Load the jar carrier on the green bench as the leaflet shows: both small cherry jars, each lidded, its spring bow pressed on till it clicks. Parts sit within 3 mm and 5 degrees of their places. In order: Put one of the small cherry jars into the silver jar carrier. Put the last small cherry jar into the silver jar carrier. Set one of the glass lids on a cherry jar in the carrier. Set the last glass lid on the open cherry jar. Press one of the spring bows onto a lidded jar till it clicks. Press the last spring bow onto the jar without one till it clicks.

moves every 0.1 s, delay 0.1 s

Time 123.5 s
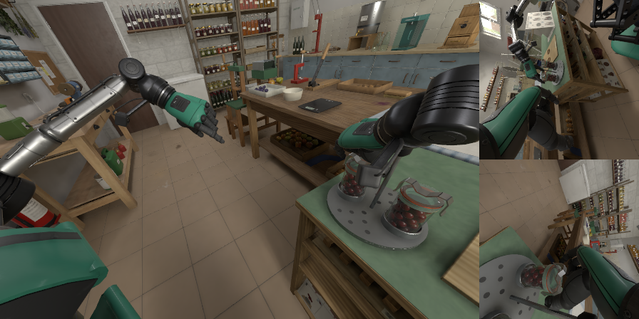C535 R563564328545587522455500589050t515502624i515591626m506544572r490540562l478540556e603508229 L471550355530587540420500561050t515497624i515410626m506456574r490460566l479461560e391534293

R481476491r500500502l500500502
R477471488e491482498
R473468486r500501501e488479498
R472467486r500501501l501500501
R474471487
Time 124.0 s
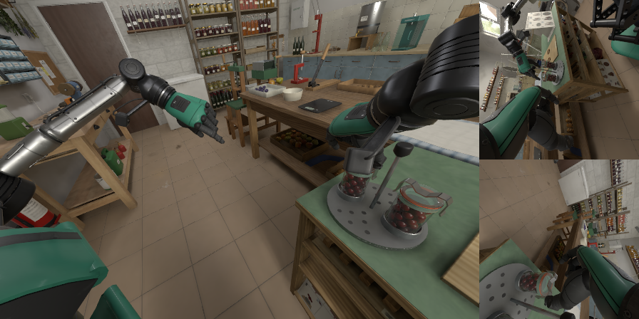C535 R553552323545586523455500589049t515502624i515591626m506543574r490539565l478540558e599501228 L471550355530587540420500561050t515497624i515410626m506456574r490460566l479461560e391534293

R479476490
R484482492l500499501
R490488495
R495494498
hold
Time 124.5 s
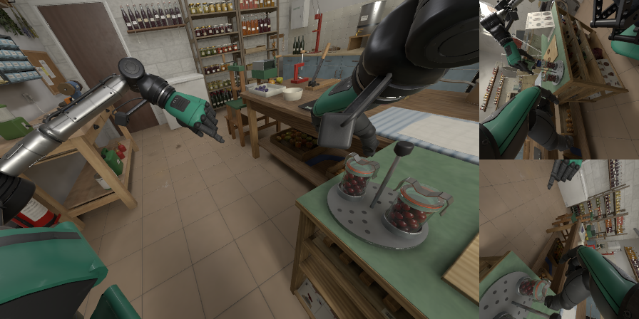C535 R543541317545586523454500589049t515502624i515591626m506543574r490540566l479539560e595495228 L471550355530587540420500561050t515497624i515410626m506456574r490460566l479461560e391534293

hold
hold
hold
hold
hold
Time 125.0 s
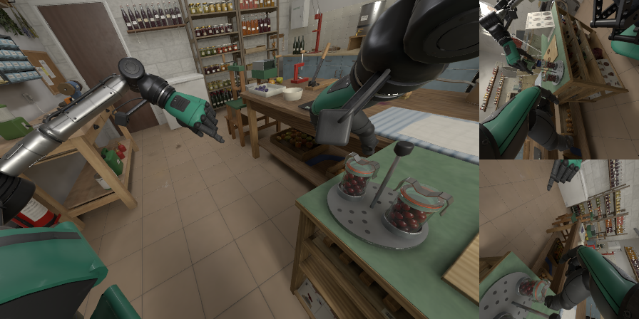C535 R543541317545586523454500589049t515502624i515591626m506543574r490540566l478539560e594495228 L471550355530587540420500561050t515497624i515410626m506456574r490460566l479461560e391533293

hold
hold
hold
hold
hold
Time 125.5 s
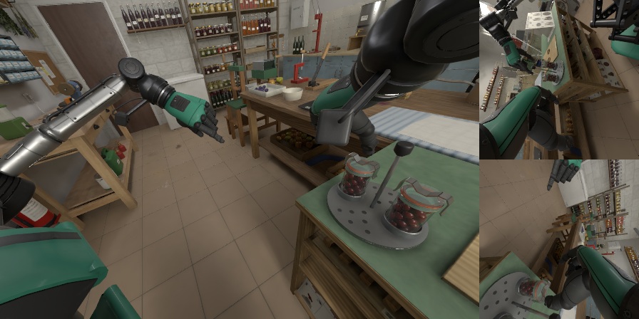C536 R543541317545587522454500589049t515502624i515591626m506543574r490540566l478539560e595495228 L471550355530587540420500561050t515497624i515410626m506456574r490460566l479461560e391533293

done
